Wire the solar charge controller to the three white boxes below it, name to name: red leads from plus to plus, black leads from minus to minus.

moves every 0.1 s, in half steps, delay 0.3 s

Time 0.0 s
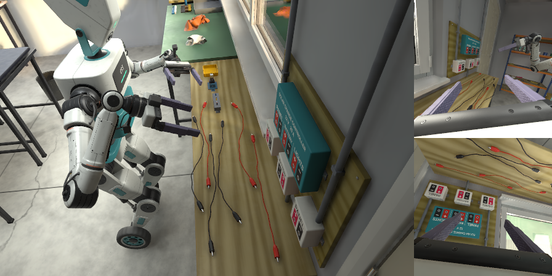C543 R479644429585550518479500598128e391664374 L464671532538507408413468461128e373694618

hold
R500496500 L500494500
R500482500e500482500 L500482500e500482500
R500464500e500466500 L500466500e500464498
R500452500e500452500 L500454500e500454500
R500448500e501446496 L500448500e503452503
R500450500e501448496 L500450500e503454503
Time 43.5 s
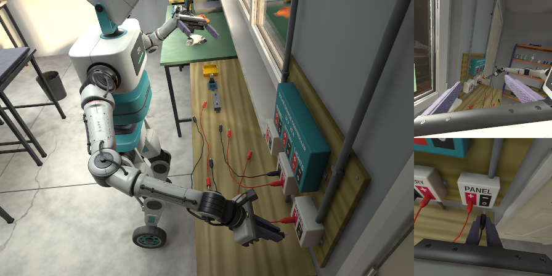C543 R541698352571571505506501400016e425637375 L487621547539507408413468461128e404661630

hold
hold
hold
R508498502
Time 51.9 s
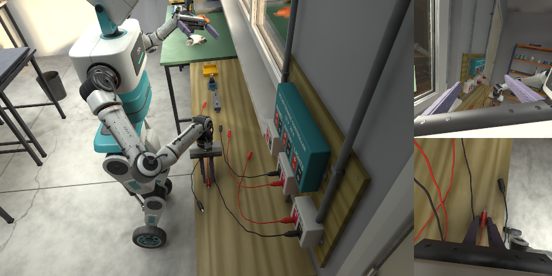C543 R484734434502595469400499493023e438662395 L487621547539507408413468461128e404661630

hold
hold
hold
hold
R502472506500492500500
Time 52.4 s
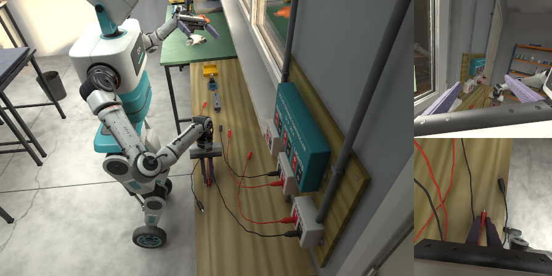C543 R484734434502595469400499493016e438662395 L487621547539507408413468461128e404661630

R505444514500480500500
R513434519500466500500
R521440523500452500500e520470493
R529448526500446500500e524468497
R538456530498446500500
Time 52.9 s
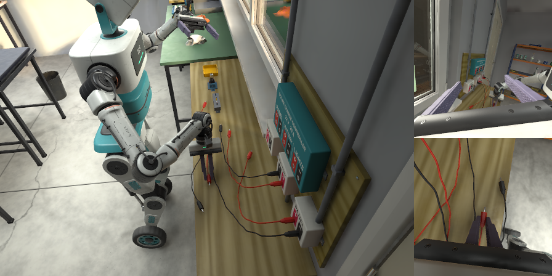C543 R485726436505595469402500483016e440659394 L487621547539507408413468461128e404661630

R544460534498444500500
R550462535500444500500
R554462535502444498500
R558462533500444498500
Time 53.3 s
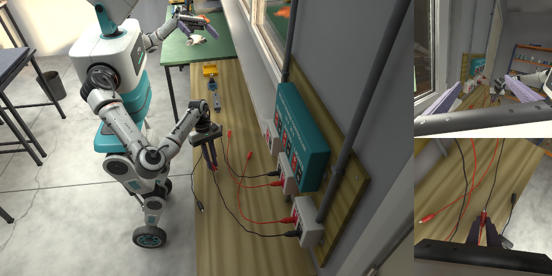C543 R492715442517595473416500445016e446653394 L487621547539507408413468461128e404661630

R564460533500444498500
R568460532500444498500
R572462528500444498500e524468509
R575466526500446498500e522468507
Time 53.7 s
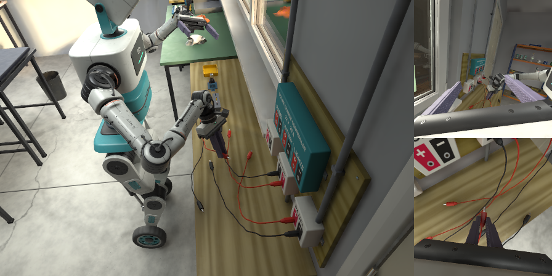C543 R504706450527595483447500415016e451648396 L487621547539507408413468461128e404661630

R577476520502450498500
R575488514500454498500
R567496510500468498500
R554502507500484500500
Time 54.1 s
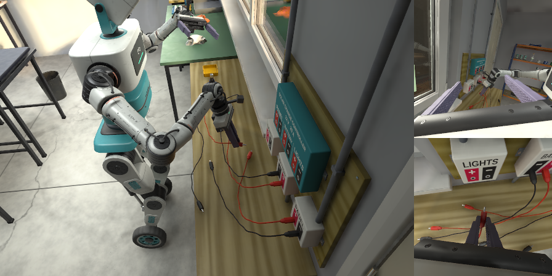C543 R520699456533594496486500401016e456642398 L487621547539507408413468461128e404661630

R532504504
hold
R500500498500500498500
hold
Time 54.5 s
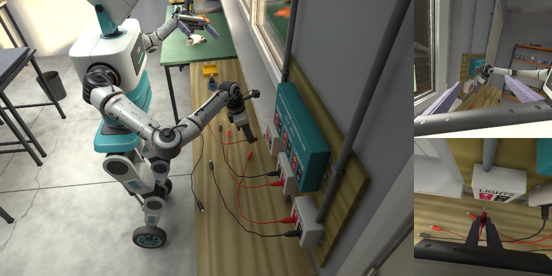C543 R534698458532595503506501400016e460641403 L487621547539507408413468461128e404661630

hold
hold
hold
R508498502
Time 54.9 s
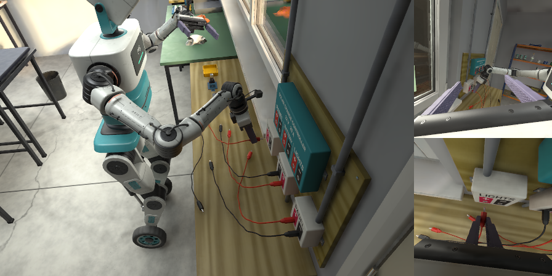C543 R534698458533594503506501400016e459641402 L487621547539507408413468461128e404661630

R516498503498498500500
R518498503
R516500501
R514500501
R514500501
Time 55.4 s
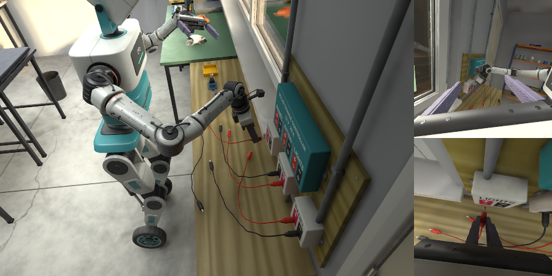C543 R536698458533594502507500400016e461641404 L487621547539507408413468461128e404661630

R518498501
R522498501
R526500501
R530500500
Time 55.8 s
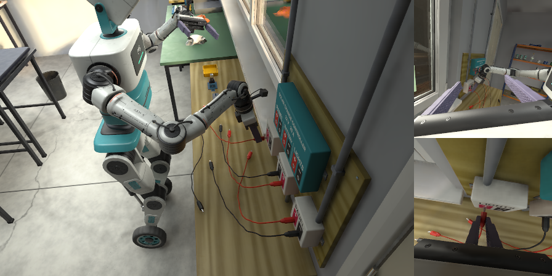C543 R540698459532595502507500400016e462640406 L487621547539507408413469461128e404661630

R532500500
R532500500
R528502501
hold
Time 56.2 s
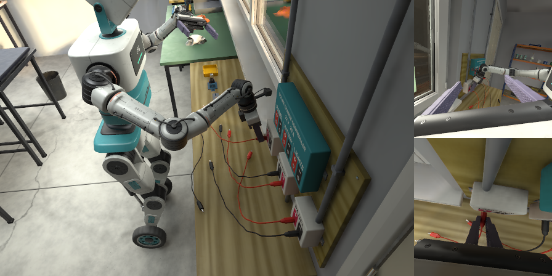C543 R542698459531595502507500400016e464640409 L486621547539507408413469461128e404661630

hold
R510502499
R496502498
R492500498
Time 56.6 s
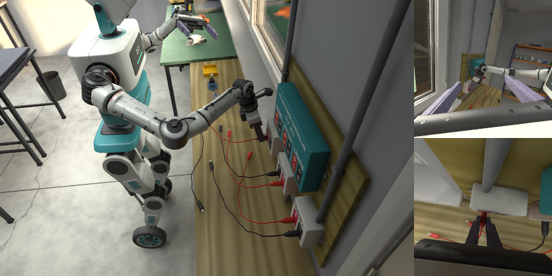C543 R542698459531595502507500400016e465640410 L486621547539507408413469461128e404661630

hold
hold
hold
R498498500
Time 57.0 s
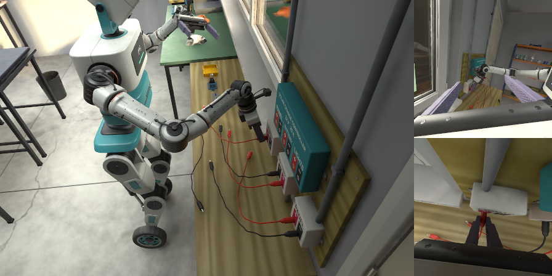C543 R542698459533594502507500400016e463640408 L487621547539507408413468461128e404661630

hold
hold
hold
R500500500
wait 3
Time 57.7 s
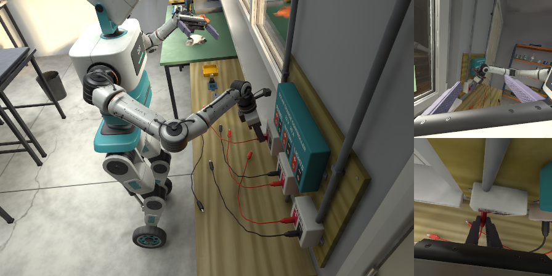C543 R542698459533594502507500400016e463640408 L487621547539507408413468461128e404661630

R500500500500500500510
R500500500500500500509
hold
hold
hold
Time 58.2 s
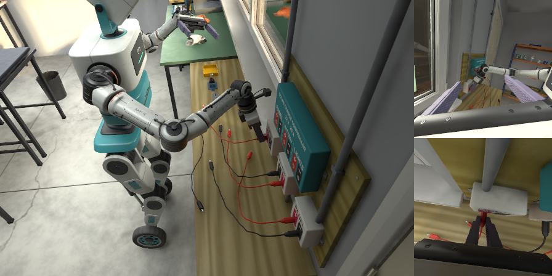C543 R542698459533594502507500400020e463640408 L487621547539507408413468461128e404661630

R490484497500504500500
R474462491500512498500
R453460478500524496500
R436476461500536496505
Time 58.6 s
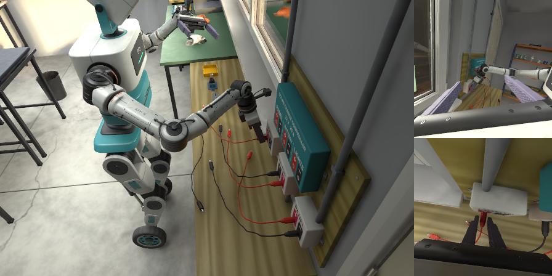C543 R541697459533594502506500400025e463640407 L487621547539507408413468461128e404661630

R425500450500542496500
R421520444500540496500
R421534442498536498500
R423540440498534498500
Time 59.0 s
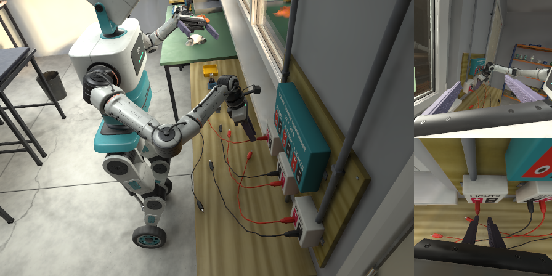C543 R528691451536593493482500402030e457640398 L487621547538507408413468461128e404661630

R423540442498532498500e446506455
R423540442498530498500e446500457
R425542442498530498500e444500461
R425542440498530498500
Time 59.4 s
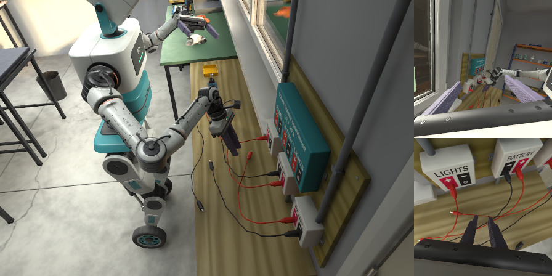C543 R511699438536592483457500410030e445643388 L487621547538507408413468461128e404661630

R425540440498532498500
R425540440498532498500
R427540440498534498500
R427542438498538498500
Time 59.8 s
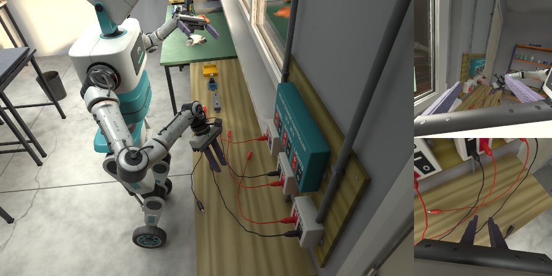C543 R494708425533591474437500422030e432643380 L487621547538507408413468461128e404661630

R435542443496538498500
R447542451496538498500
R466542462496532500500
R481542473496524500500
